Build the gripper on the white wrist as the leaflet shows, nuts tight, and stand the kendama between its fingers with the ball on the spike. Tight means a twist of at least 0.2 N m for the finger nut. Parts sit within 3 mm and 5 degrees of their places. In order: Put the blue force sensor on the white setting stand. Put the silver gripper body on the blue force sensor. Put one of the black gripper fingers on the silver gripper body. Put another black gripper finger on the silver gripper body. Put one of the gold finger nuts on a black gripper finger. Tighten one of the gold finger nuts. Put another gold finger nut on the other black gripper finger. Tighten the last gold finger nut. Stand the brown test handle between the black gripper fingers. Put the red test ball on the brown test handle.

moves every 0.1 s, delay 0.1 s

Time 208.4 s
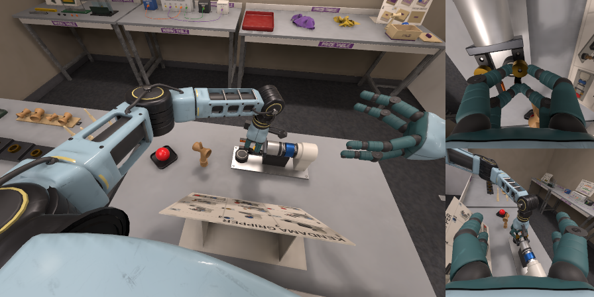C553 R570568310416520550547479586112t519434631i519566631m481566631r481434631e609597217 L528634345492600503460500408018t518517629i519483631m481497630r481506630e459568320

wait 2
Lt500472485i499545466
Li499545466
Lt500485494i499526487m500524485r500476485
Lt499500500i500499500m500499500r500499500
Lt499502500i500498500m500498500r500502500
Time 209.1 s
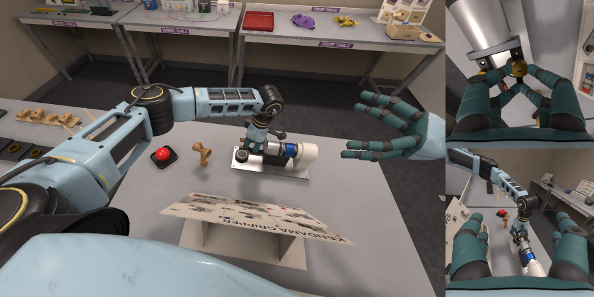C553 R570568310416520550547479586112t519434631i519566631m481566631r481434631e609597217 L528634345492600504456500410019t519518629i519483631m481496630r481506630e459567320

Lt500504500i500496500m500496500r500504500
Lt500507501i500494500m500489500r500512500
Lt500508501i500494500m500484500r500514500
Lt500504501i500498500r500512500
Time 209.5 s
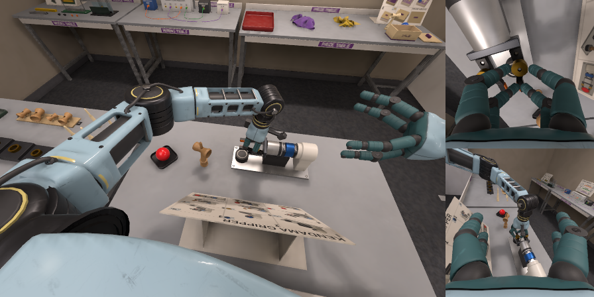C553 R571568310416520550547479586112t519434631i519566631m481566631r481434631e609597217 L528634345493600504456500410031t519524630i519477631m481488631r481514631e459567320

Lt500498501m500491500
hold
hold
Lr500501500
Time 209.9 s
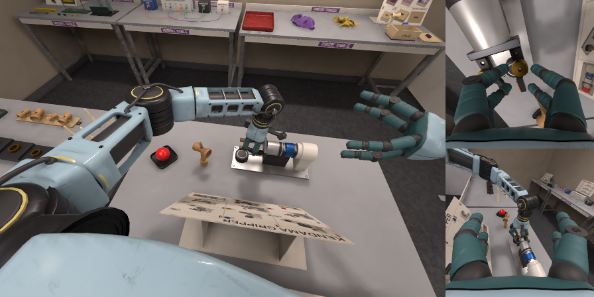C553 R571568310416520550547479586112t519434631i519566631m481566631r481434631e609597217 L528634345493600503456500410031t519523631i519476631m481477631r481523631e459567320

hold
hold
L498496496500478500500
L497493493500456501500
L498494490500438501500
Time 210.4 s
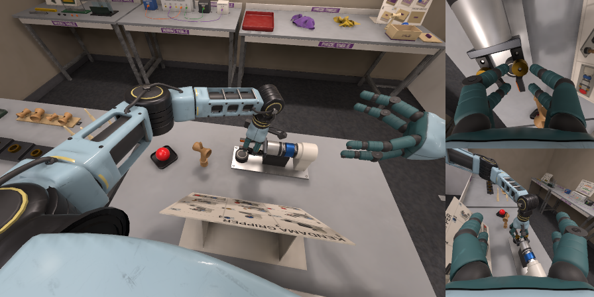C553 R571568310416520550547479586112t519434631i519566631m481566631r481434631e609597217 L528633344492600502473500404031t519523631i519476631m481477631r481523631e459567320

L499497489500431501500
L501499488500429500500
L502501489500432500500
L502503492500451500500
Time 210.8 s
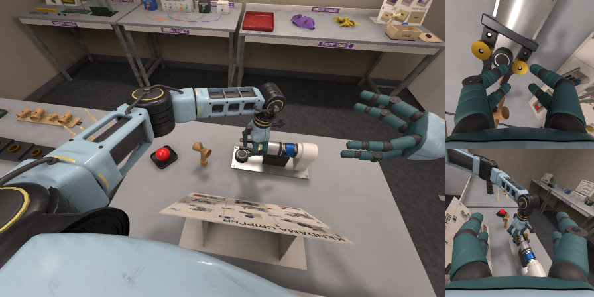C553 R571568310416520550547479586112t519434631i519566631m481566631r481434631e609597217 L528633341492600496547500412031t519523631i519476631m481477631r481523631e460569320

L500505496500472500500
hold
L499502499t500495500i500505500m500504500r500496500
hold
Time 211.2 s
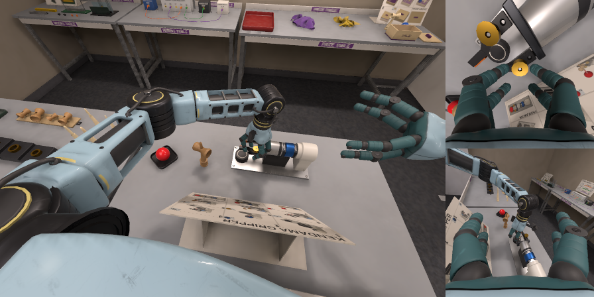C553 R571568310416520550547479586112t519434631i519566631m481566631r481434631e609597217 L528634340493600494567500426029t519522631i519477631m481477631r481523631e460570319

L499500499t500494500i500505500m500504500r500496500
Lt500499500i500505500m500504500r500496500
Li500501500m500504500r500496500
Lm500504500r500496500
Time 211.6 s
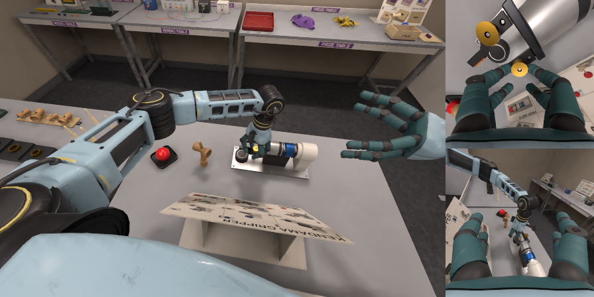C553 R571568310416520550547479586112t519434631i519566631m481566631r481434631e609597217 L529634340493600494567500426023t519519632i519480632m481482631r481518631e460570320

Lm500504500r500496500
Lm500504500r500496500
Lm500504500r500496500
Lm500504500r500496500
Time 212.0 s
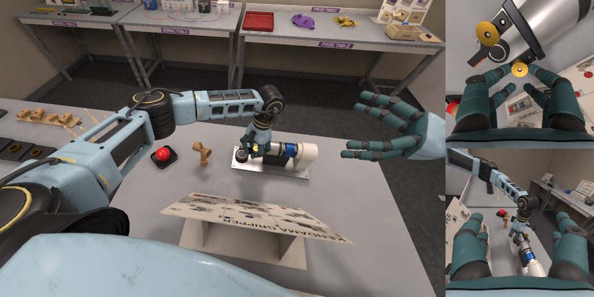C553 R571568310416520550547479586112t519434631i519566631m481566631r481434631e609597217 L529634340493600494567500425024t519520632i519480631m481487631r481513631e460570319

Lm500504500r500496500
Lm500504500r500496500
Lm500499500r500496500
Lr500496500
Lr500496500
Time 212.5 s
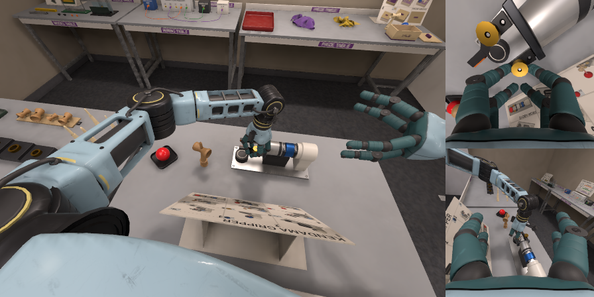C553 R571568310416520550547479586112t519434631i519566631m481566631r481434631e609597217 L529634340493600494567500425024t519520632i519480631m481489631r481508631e460570319

Lt500492497i500511496m500510496r500492496
Lt500480491i500529486m500528484r500476484
Lt500470483i500543471m500540469r500464469
Lt500468481i500545467m500540465r500463465
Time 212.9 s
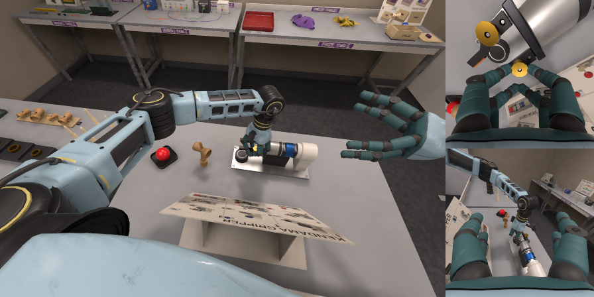C553 R571568310416520550547479586112t519434631i519566631m481566631r481434631e609597217 L529634340493600494567500425018t518517630i519482631m481494629r481503629e460570319

Lt500469482m500539466r500463466
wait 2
L497499500500510500500
L496499502501520500500
L496499503501529499500
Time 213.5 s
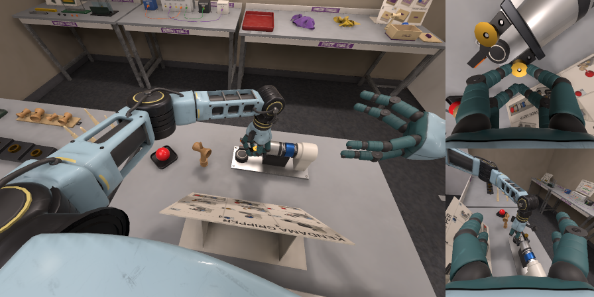C553 R570568310416520550547479586112t519434631i519566631m481566631r481434631e609597217 L528634340493600495560500420018t519516630i519482631m481494629r481503629e460570319

L496499503500532499500
L496499503500533500500
L497499503500534500500
L498499503500534500500
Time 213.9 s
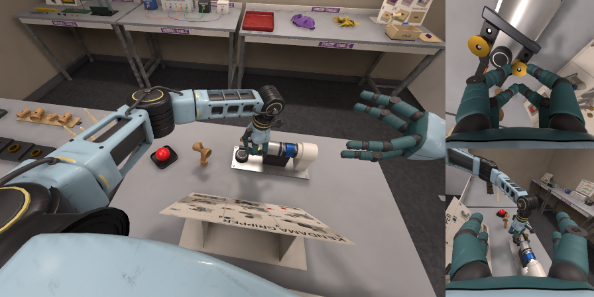C553 R571568310416520550547479586112t519434631i519566631m481566631r481434631e609597217 L527634342492600498529500404018t520516630i519482631m481494629r481503629e460569320

L498499503500533500500
L499499502500524500500
hold
Lt499471484
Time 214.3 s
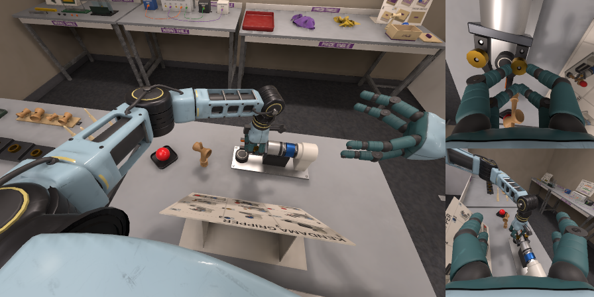C553 R571568310416520550547479586112t519434631i519566631m481566631r481434631e610597217 L527634343491600500501500400017t519515629i519482631m481494629r481503629e460568320

hold
L501499499i500545466
hold
Lt500485494i500527487m500523486r500479486
Lt501500500i500499500m500499500r500499500
Lt500502500i500498500m500498500r500502500
Lt500504500i500496500m500496500r500504500
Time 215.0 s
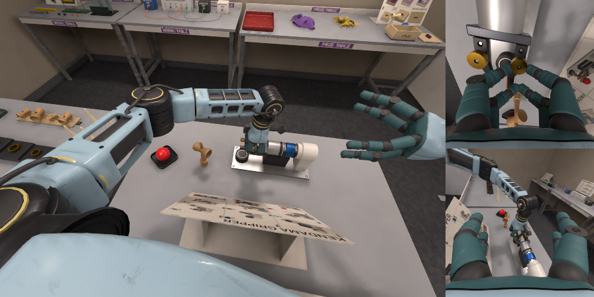C553 R571568310416520550547479586112t519434631i519566631m481566631r481434631e610597217 L527634343491600500499500400020t519517630i519480631m481492630r481504629e460568320

Lt500507500i500494499m500488500r500513500
Lt500509501i500494500m500488501r500516501
Lt500504501i500496500m500489501r500514501
Lt500500501i500501500r500509501
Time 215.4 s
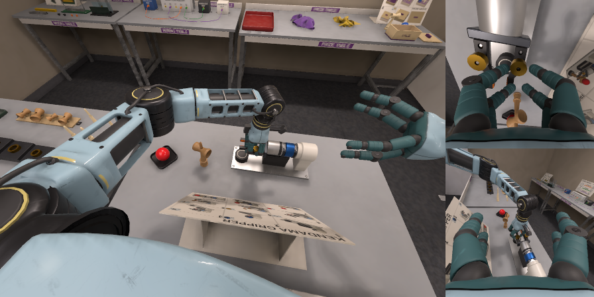C553 R571568310416520550547479586112t519434631i519566631m481566631r481434631e609597217 L527634343491600500499500400034t519525630i519474631m481481630r481517630e459568320

hold
hold
Lm500499500
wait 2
L500496499500493500500
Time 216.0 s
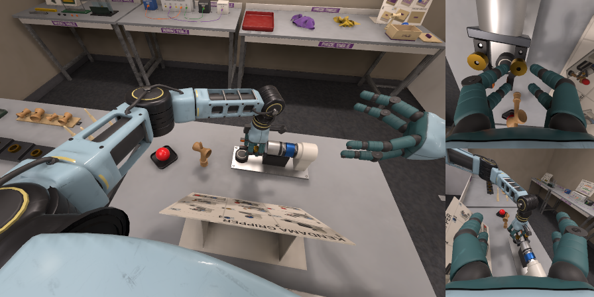C553 R571568310416520550547479586112t519434631i519566631m481566631r481434631e609597217 L527634343491600500499500400032t519523631i519476631m481477631r481523631e459568320

L501493499500486499500
L501493498499480499500
L500496497499477500500
L499499496500476500500
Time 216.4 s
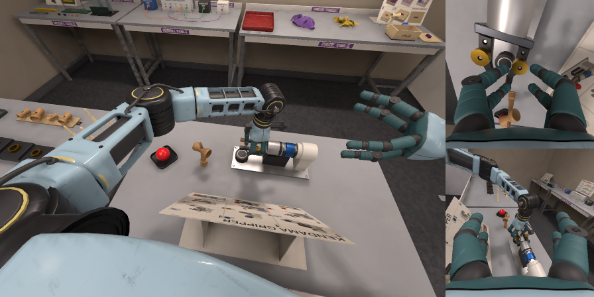C553 R571568310416520550547479586112t519434631i519566631m481566631r481434631e609597217 L528633343492600498517500401032t519523631i519476631m481477631r481523631e460568320

L499500496500478500500
L500502496500484500500
L499504497
L499504498
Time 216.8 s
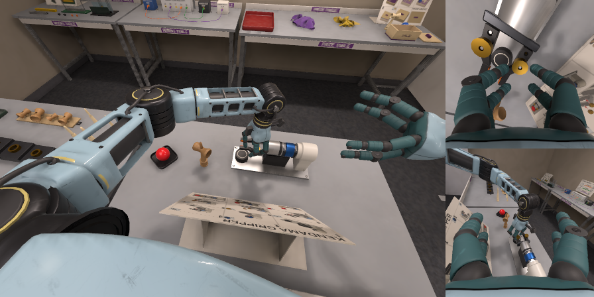C553 R571568310416520550547479586112t519434631i519566631m481566631r481434631e609597217 L528633341492600496537499407032t519523631i519476631m481477631r481523631e460569320

hold
hold
hold
Lt500495500i500504500m500504500r500496500
L499500500
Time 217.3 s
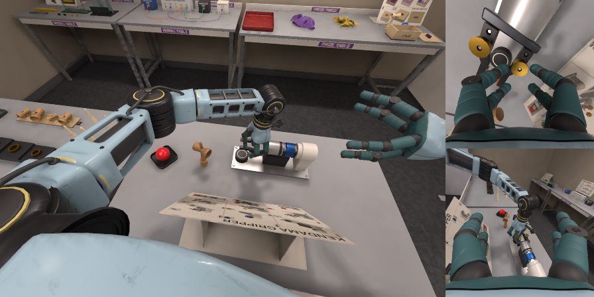C553 R571568310416520550547479586112t519434631i519566631m481566631r481434631e609597217 L528634341492600496537499407030t519522631i519476631m481478631r481522631e460569320

Lt500495500i500504500m500504500r500496500
Lt500495500i500504500m500504500r500496500
Lt500501500i500504500m500504500r500496500
Lt500501500i500499501m500504501r500496501
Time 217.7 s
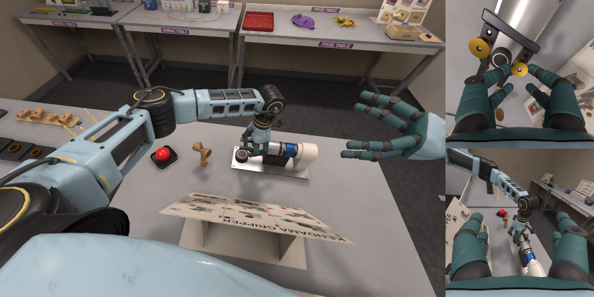C553 R571568310416520550547479586112t519434631i519566631m481566631r481434631e609597217 L528634342492600496537499407023t519519631i519480631m481483631r481517631e460569320

Li500499500m500504500r500496500
Lm500505500r500496500
Lm500505500r500495500
Lm500505500r500495500
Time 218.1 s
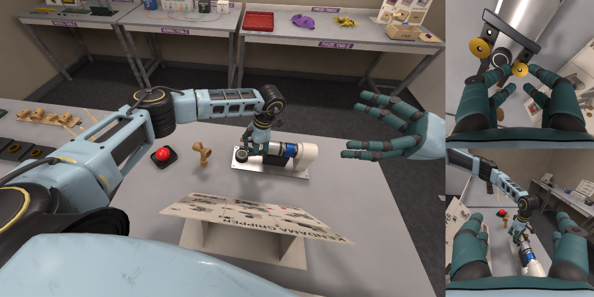C553 R571568310416520550547479586112t519434631i519566631m481566631r481434631e609597217 L528634342492600496537499407025t519520631i519479631m481488631r481513631e460569320

Lm500505500r500495500
Lm500505500r500495500
Lm500505500r500495500
Lt500498500i500501500m500501500r500499500
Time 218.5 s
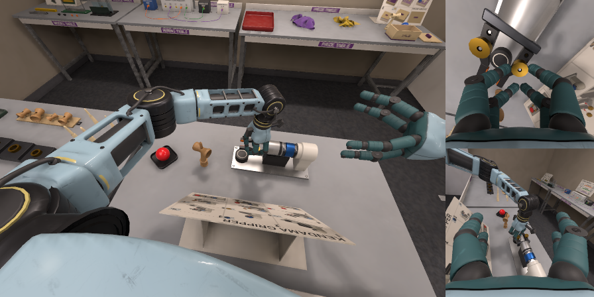C553 R571568310416520550547479586112t519434631i519566631m481566631r481434631e609597217 L528634342492600496537499407025t519520631i519479631m481493631r481507631e460569320

Lt500486495i500520493m500518490r500482490
Lt500474487i500537480m500533475r500467475
Lt500468481i500545468m500540463r500460463
hold
Li500544467m500539464r500461464
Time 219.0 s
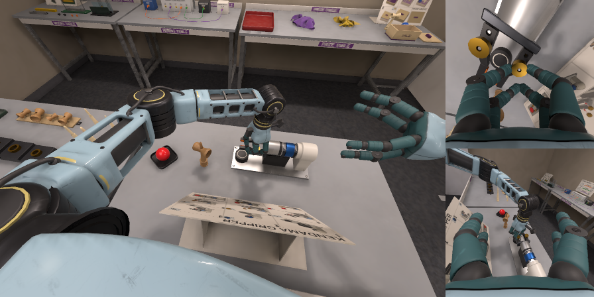C553 R571568310416520550547479586112t519434631i519566631m481566631r481434631e609597217 L528634342492600496537499407018t519516630i519482631m481496630r481505630e460569320

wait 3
L498499499501511500500
L497499500501520500500
L497499500501520499500
hold
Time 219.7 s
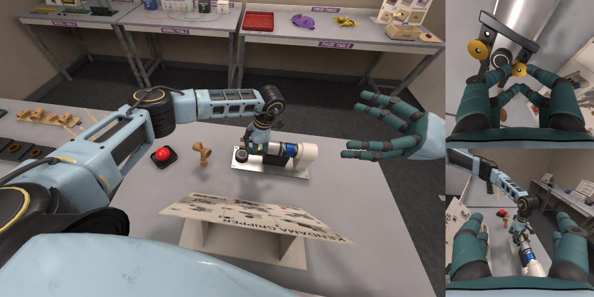C553 R571568310416520550547479586112t519434631i519566631m481566631r481434631e609597217 L528634342491600498526500403018t519516630i519482631m481496630r481505630e460569320

hold
L499499498
hold
hold
Lt499484493i500526487m500523485r500477485
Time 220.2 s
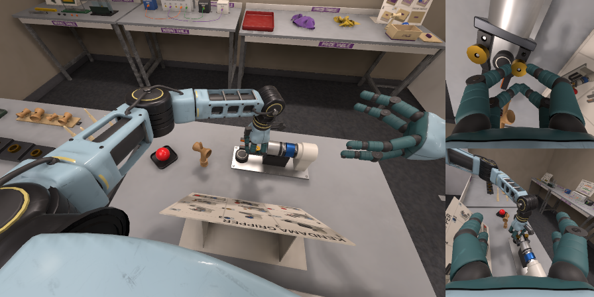C553 R571568310416520550547479586112t519434631i519566631m481566631r481434631e609597217 L528634342492600499519501402018t520516630i519481631m481495630r481505630e459569320

Lt500501500i500501500m500499500r500499500
Lt500502500i500498500m500498500r500502500
Lt500504500i500497500m500496500r500504500
Lt500507500i500495499m500489500r500512500
Lt499507501i500495500m500486501r500514501
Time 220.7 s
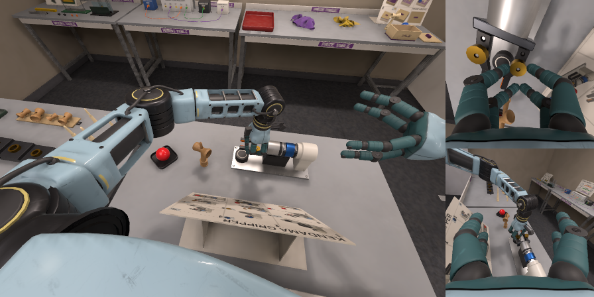C553 R571568310416520550547479586112t519434631i519566631m481566631r481434631e609597217 L528634342492600499519500402028t520520630i519477631m481490630r481510630e459569320

Lt499502501r500512501
Li500501500
Li500504500m500497500
Lm500498500r500502500
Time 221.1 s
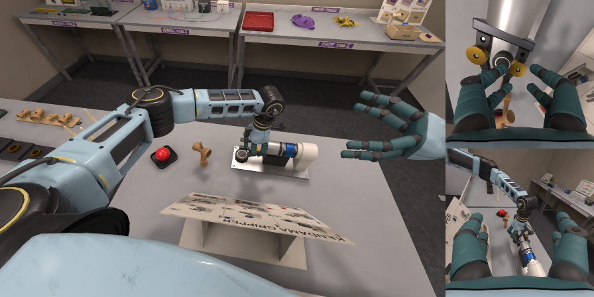C553 R571568310416520550547479586112t519434631i519566631m481566631r481434631e609597217 L528634342492600499518500402031t519523631i519475631m481479631r481521631e459569320

hold
Li500501500
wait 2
L499490499
L500480499
L500469499
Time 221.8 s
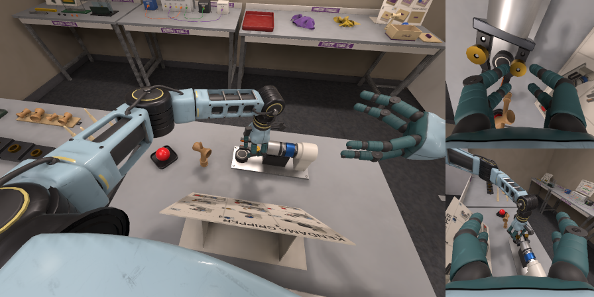C553 R571568310416520550547479586112t519434631i519566631m481566631r481434631e609597217 L528633342492600499518500402029t519522631i519477631m481478631r481523631e459568320

L498465500500501500500t500507500i500494500m500493500r500506500
L487470501503506498500t500510500i500491500m500490500r500510500
L474480501506511495500
L461488501510517493500i500495500r500505500
